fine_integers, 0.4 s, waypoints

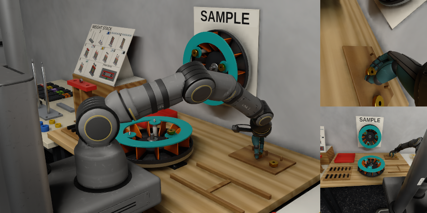R 647 -43 829, 0 1 -100, 86 51 0, 23, tips 13 21 104, 17 57 105, 3 57 105. Base. Camera -383 -813 1430, 59 74 -31, 78 -63 -4
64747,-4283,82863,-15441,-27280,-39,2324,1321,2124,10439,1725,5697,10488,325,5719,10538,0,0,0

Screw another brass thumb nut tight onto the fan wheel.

63574,-1541,91456,-14939,-27584,-33,847,1400,3161,10154,1690,5019,10316,351,5245,10350,-15,12,4
